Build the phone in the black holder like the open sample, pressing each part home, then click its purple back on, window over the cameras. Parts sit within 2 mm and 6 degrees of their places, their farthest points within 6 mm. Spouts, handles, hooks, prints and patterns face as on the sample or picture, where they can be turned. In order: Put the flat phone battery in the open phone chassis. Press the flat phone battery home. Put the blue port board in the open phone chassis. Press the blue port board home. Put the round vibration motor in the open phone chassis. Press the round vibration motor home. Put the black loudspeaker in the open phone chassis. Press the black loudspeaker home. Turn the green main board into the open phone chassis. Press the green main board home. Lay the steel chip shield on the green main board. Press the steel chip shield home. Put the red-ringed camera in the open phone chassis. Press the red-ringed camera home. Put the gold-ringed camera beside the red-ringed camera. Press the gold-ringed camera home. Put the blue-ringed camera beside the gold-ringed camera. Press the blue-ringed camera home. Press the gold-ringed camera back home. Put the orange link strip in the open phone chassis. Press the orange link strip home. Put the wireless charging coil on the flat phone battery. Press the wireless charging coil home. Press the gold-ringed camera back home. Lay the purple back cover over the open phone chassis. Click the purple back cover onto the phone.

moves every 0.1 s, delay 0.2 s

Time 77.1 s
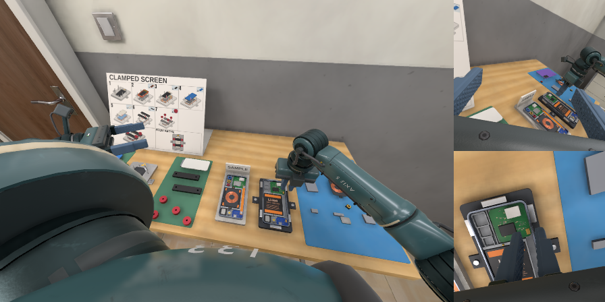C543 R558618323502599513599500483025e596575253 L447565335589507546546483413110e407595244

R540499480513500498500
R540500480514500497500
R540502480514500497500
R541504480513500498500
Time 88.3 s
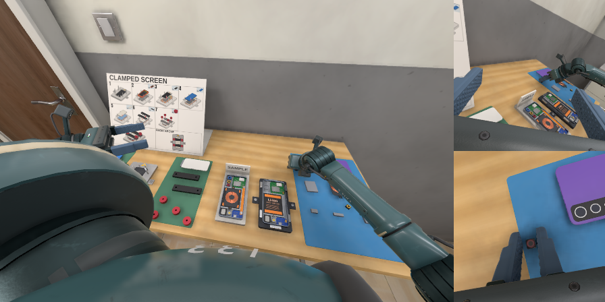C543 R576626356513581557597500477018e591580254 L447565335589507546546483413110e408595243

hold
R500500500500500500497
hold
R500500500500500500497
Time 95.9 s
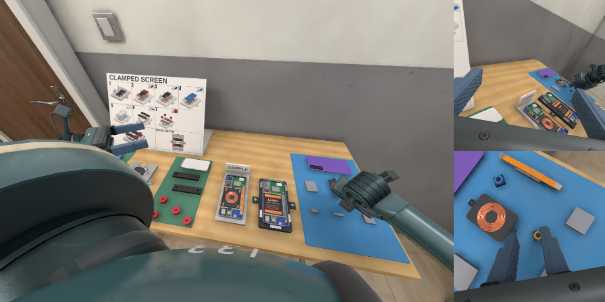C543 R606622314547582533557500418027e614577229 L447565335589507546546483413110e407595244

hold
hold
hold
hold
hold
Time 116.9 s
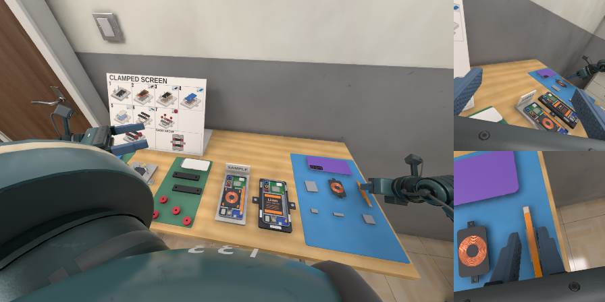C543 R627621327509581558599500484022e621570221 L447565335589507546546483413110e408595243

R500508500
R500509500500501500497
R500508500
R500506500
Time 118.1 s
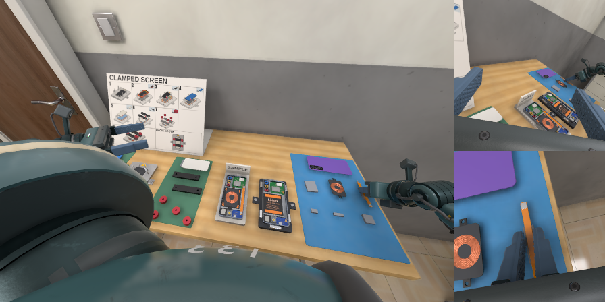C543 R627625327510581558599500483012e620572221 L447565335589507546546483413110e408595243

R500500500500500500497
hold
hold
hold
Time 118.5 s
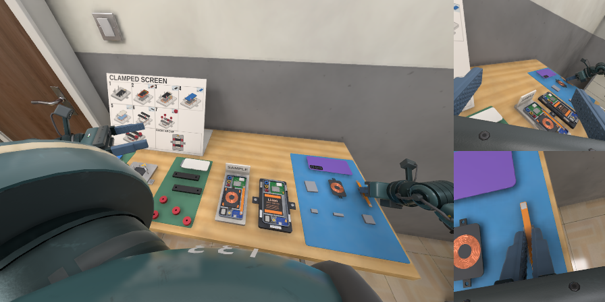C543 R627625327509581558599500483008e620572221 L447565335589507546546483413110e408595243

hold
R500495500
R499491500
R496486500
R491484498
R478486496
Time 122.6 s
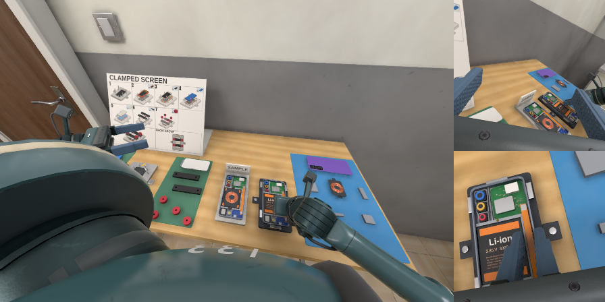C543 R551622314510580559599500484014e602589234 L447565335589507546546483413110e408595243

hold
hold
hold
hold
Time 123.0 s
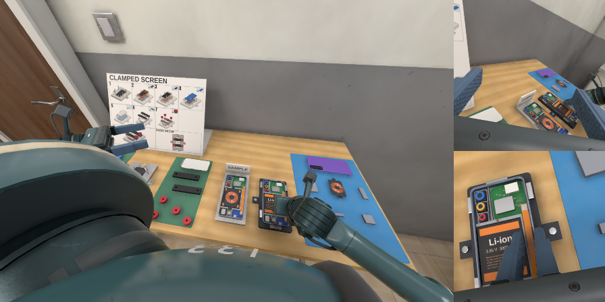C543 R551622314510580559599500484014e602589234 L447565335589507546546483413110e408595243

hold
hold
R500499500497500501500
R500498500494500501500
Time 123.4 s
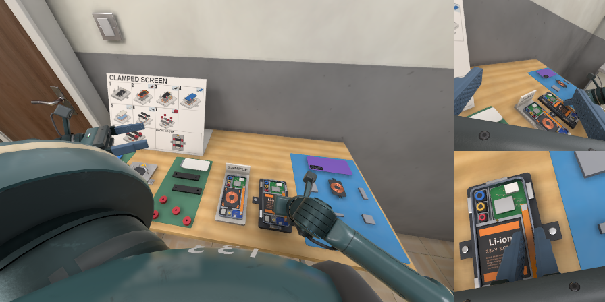C543 R551622314510580559599500484014e602589234 L447565335589507546546483413110e408595243

R501499499490500502500
R502500498486500503500
R503501498484500504500
R502501498484499504500
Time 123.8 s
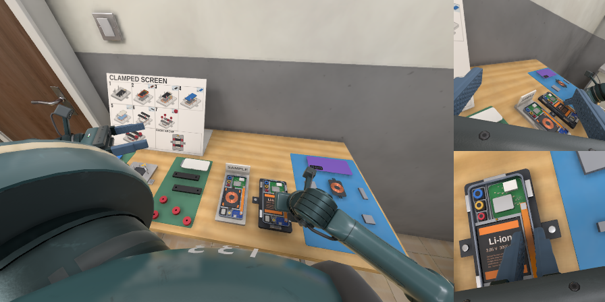C543 R552622314508588547599500484014e601587238 L447565335589507546546483413110e408595243

R502502498484499504500
R502501498484500503500
R502502498484500503500
R501501498485499504500
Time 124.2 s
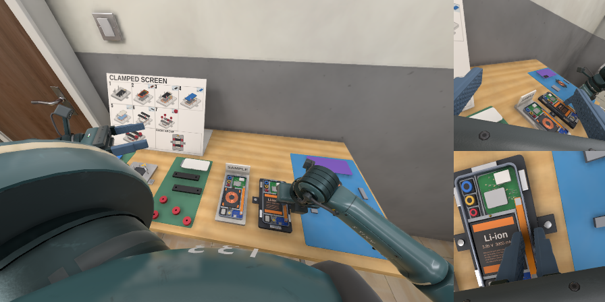C543 R553623313502597525599502484014e599584243 L447565335589507546546483413110e407595243

R502501497485499504500
R502502497485500503500
R501504499490500502500
R500506500
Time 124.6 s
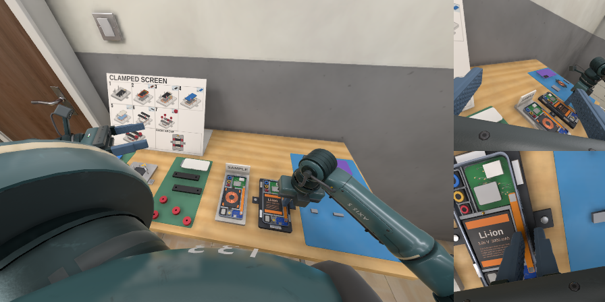C543 R553623312497600503599504484014e596581249 L447565335589507546546483413110e407595243

R500509498
R500511498
R500516497
R500520496
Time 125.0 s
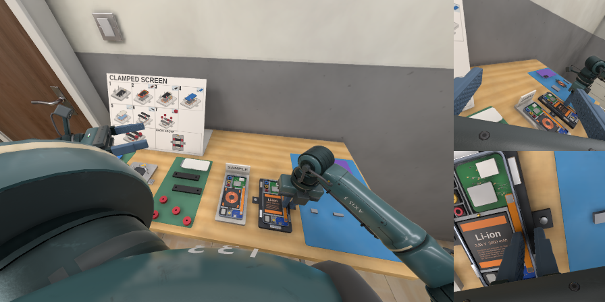C543 R554625312496600501599504484014e596581250 L447565335589507546546483413110e408595244

hold
hold
R500512497
R500505498
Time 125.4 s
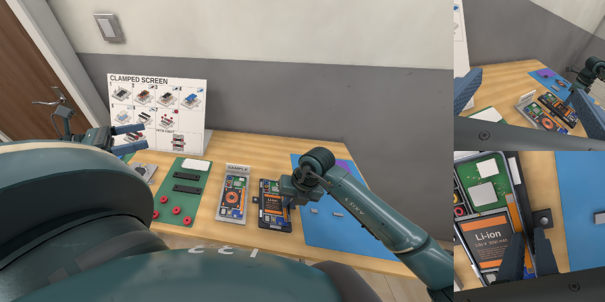C543 R554625313495600502599505484014e596581249 L447565335589507546546483413110e408595244

R500504499
R500503499
hold
hold
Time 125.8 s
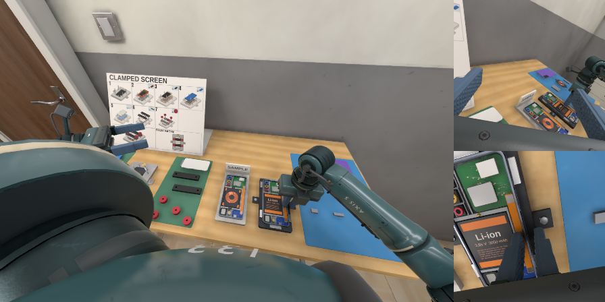C543 R554624312496600500599504484014e596581249 L447565335589507546546483413110e408595244

R500498499
R501492499500500499510
R504488501502500499500
R509488502504500499500
R521491505507501499500
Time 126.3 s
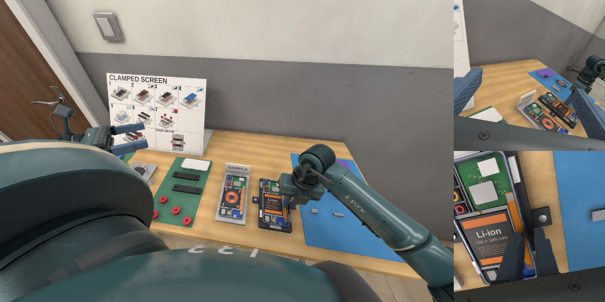C543 R554622312497600501599504484023e596580250 L447565335589507546546483413110e408595243

R533493508511501498500
R542495510515501497500
R546497510516501496500
R548500510517501496500
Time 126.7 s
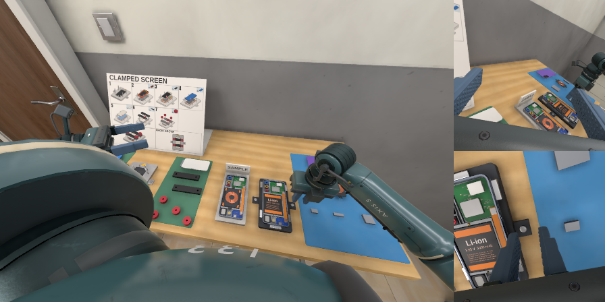C543 R566618315500599516599503484024e604578243 L447565335589507546546483413110e407595243

R549501511517501496500
R548502511517501496500
R546504511516501496500
R543506509515501496500
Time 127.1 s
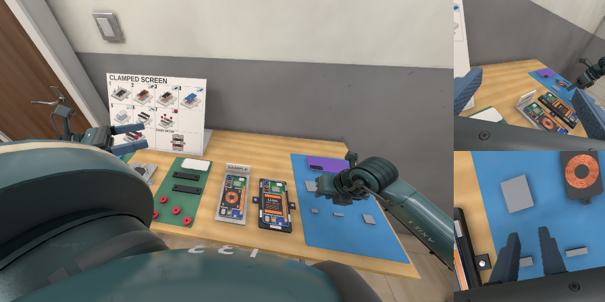C543 R587619319505592540599502483024e613578230 L447565335589507546546483413110e407595244

R539506508514501496500
R527504506510500497500
R515502503506500499500
hold
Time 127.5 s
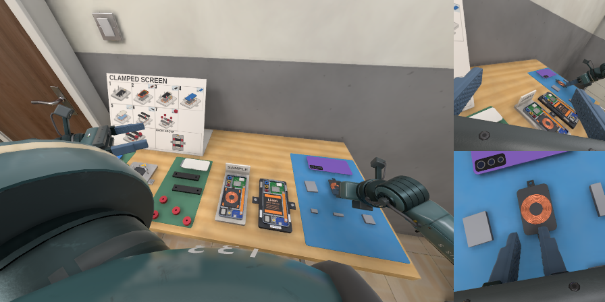C543 R602621323510582556598500482024e617579220 L447565335589507546546483413110e407595244

hold
hold
R500500501
R500501501500500499497
R500504500
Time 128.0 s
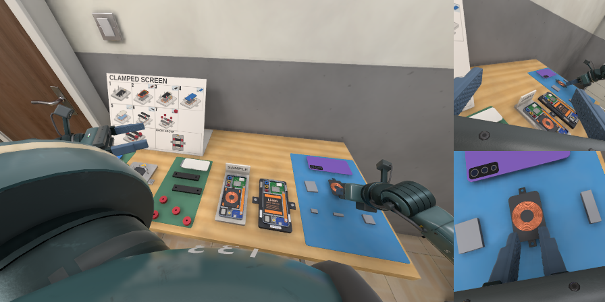C543 R604621323510581558598500482024e617579219 L447565335589507546546483413110e408595243

R499508500500500500497
R500509500
R500508500
R500506500
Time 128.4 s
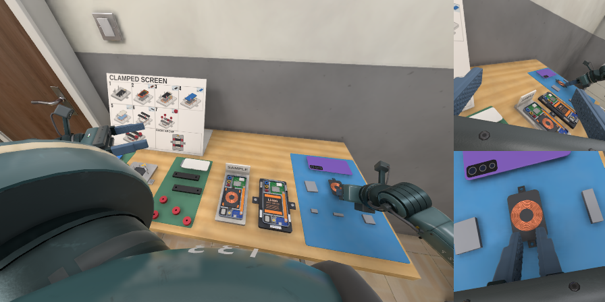C543 R604623323511581558598500482018e616580219 L447565335589507546546483413110e408595243

R499505500
hold
hold
R501500500500500500497
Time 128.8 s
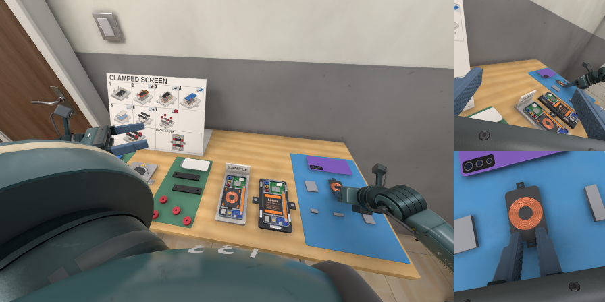C543 R603625323511581558598500482018e616581219 L447565335589507546546483413110e408595243

R501500500500500500496
R500500500500500500497
hold
R500500500500500500497
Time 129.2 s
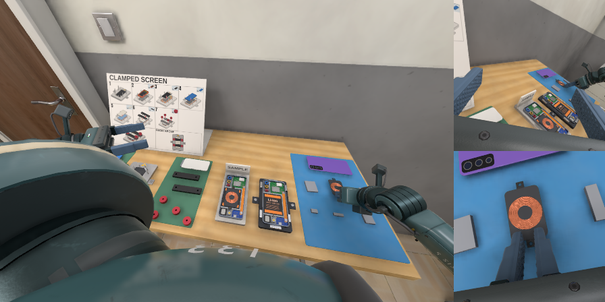C543 R604626323511581558598500482012e616581219 L447565335589507546546483413110e408595243

hold
hold
hold
R500495500
R499490500
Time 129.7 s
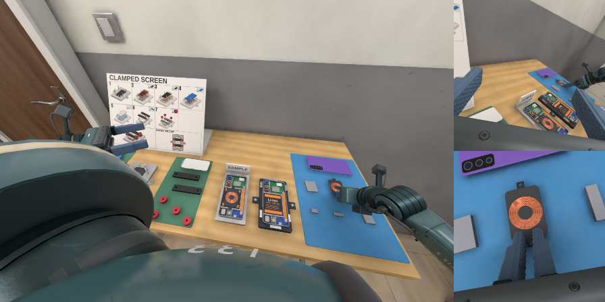C543 R604625323511581558598500482010e616581219 L447565335589507546546483413110e408595243

R496485499
R491483497
R478485494
R465490491
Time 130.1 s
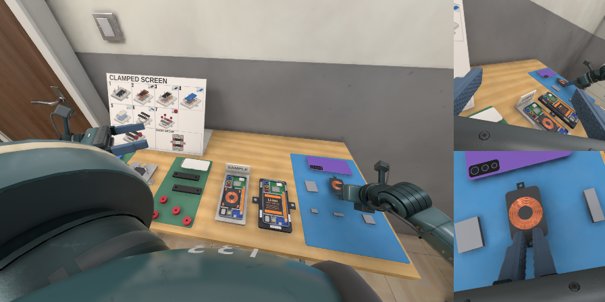C543 R602620323511581558598500482010e617580219 L447565335589507546546483413110e407595243

R455496489
R452499487
R450500486499499500500
R449500486
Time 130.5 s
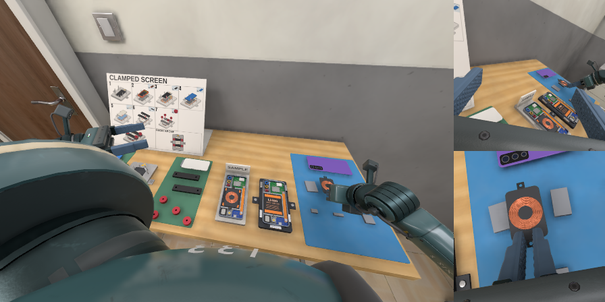C543 R585617318511581558598500482010e614583221 L447565335589507546546483413110e408595243

R449501487
R449503487
R449505487500499500500
R451507487e479513515
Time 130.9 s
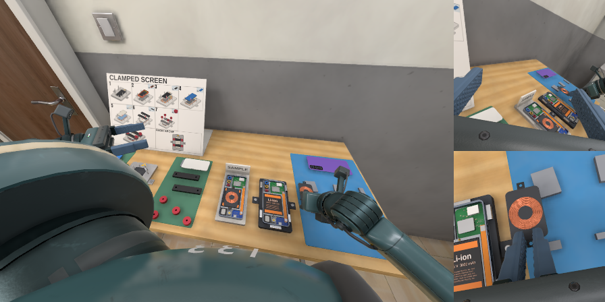C543 R563618312510581557599500483010e607589226 L447565335589507546546483413110e408595243

R454508487e482507517
R459508489e487500520
R471505493e493495517
R485503496e497495511
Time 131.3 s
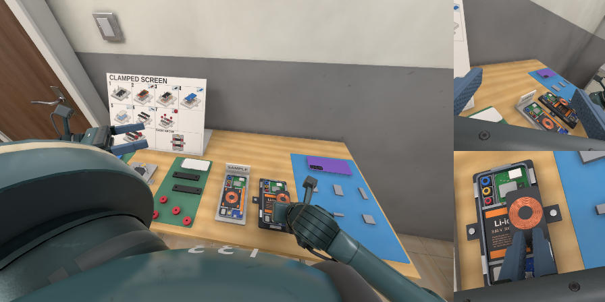C543 R544621307510581558599500484010e599592234 L447565335589507546546483413110e407595243

hold
hold
hold
R500501500500499501500
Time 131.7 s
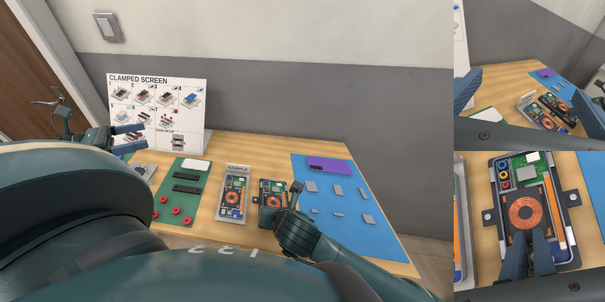C543 R540622306510581557599499484010e598591236 L447565335589507546546483413110e408595243

R499502500500498501500
R499503500e504497500
R500503500500500501504e505495502
hold
R500500500500500500500
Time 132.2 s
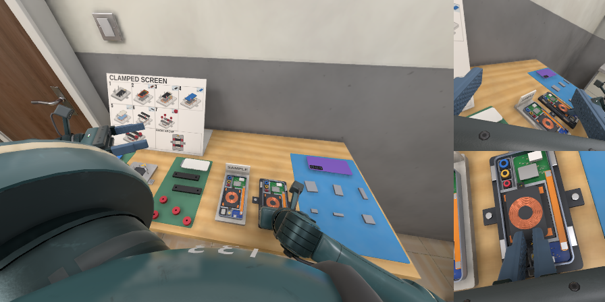C543 R540622306508581558599500486010e599590236 L447565335589507546546483413110e408595243

hold
R500500500
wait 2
R500498500e502496503
R501497502e503492506
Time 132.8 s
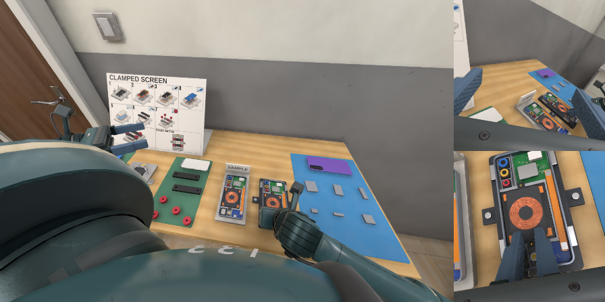C543 R540623306508581558599501485014e599590237 L447565335589507546546483413110e407595243

R502497513499501499500
R503500522498501499500
R503503518
R502506506
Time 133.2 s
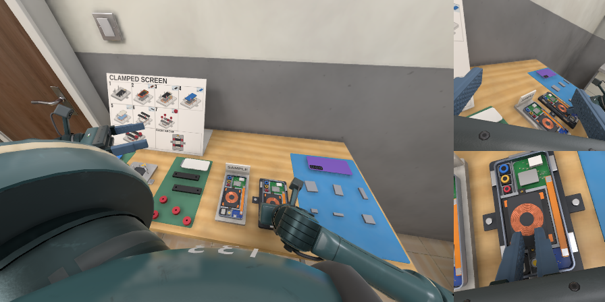C543 R541622311509582557599500484014e599587241 L447565335589507546546483413110e407595244

R500504500
hold
hold
R500498499
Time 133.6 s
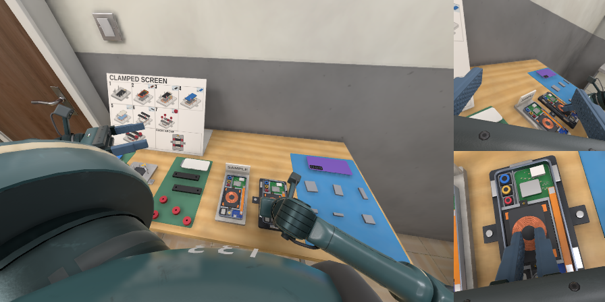C543 R541623313509582557599500485014e598587241 L447565335589507546546483413110e408595244

R500494500499500500486
R500493502499500501500
R499495503497500501500
R499497507493500501500
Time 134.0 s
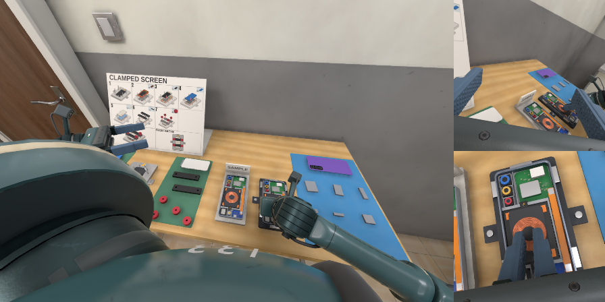C543 R541621313509582556599500484001e599586242 L447565335589507546546483413110e408595243

R499498513489500501500
R499500516485501502500
R499500517484500503500
R498501517484500503500
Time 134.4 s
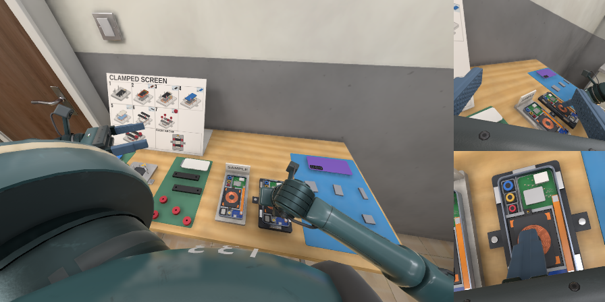C543 R541620317508590543599499484000e595583248 L447565335589507546546483413110e407595243

R499501518484500503500
R498502517483500503500
R498502517484500503500
R498501515485500503500
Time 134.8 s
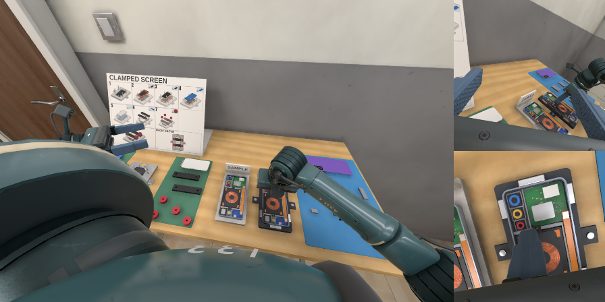C543 R540621325503598520599500484000e587578258 L447565335589507546546483413110e407595243

R499501514487500502500
R500501509491500501500
R500501505495500501500
hold
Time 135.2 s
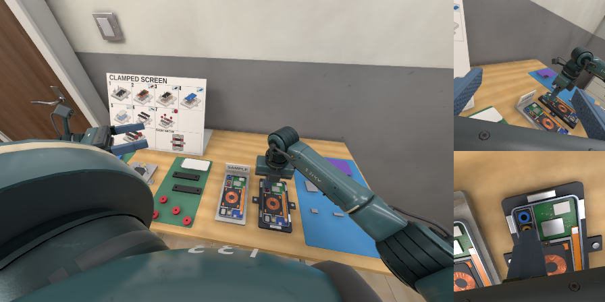C543 R540621330500600501599500484000e578572265 L447565335589507546546483413110e408595243

hold
hold
R500499500
hold
R500502500
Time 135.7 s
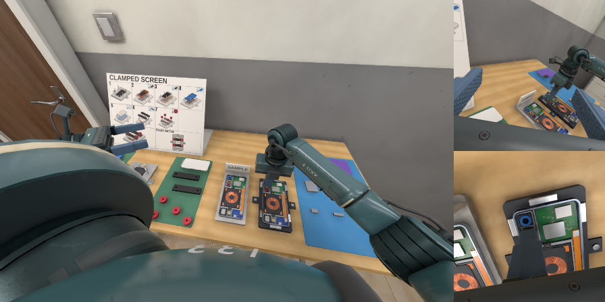C543 R540621331499600500599501484000e577572266 L447565335589507546546483413110e407595243

R500506500
R500507500
R500507500
R500508499
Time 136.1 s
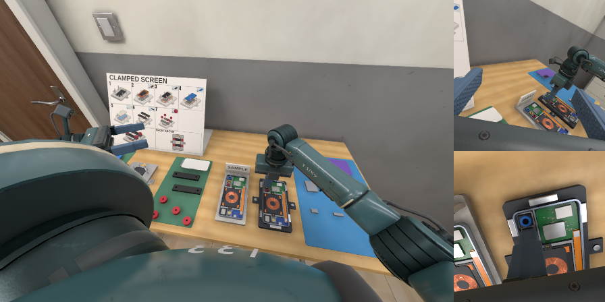C543 R540622331499600500599501484000e577572266 L447565335589507546546483413110e407595243

R500511498
R500514498
R501518497
R501519497
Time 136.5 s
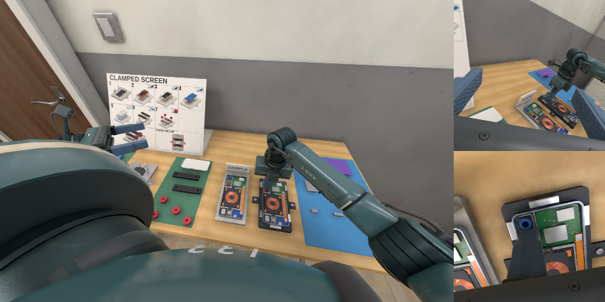C543 R540624331499600501599501484000e577573266 L447565335589507546546483413110e408595244

hold
hold
R500508498
R500498500
R500491500
